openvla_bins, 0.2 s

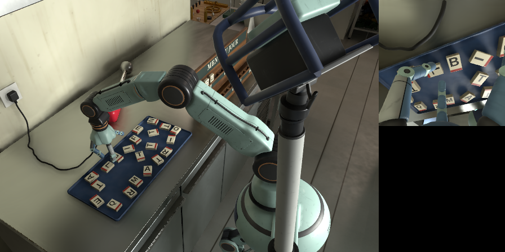R -327 114 1265, 2 75 66, 99 -11 10, 98, tips 0 -23 147, 98 57 127, -31 18 147. Base. Camera 971, -1 -75 -66

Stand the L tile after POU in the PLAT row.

132 130 126 128 128 128 177 128 128 128 128 128 128 128 128 128 128 128 128
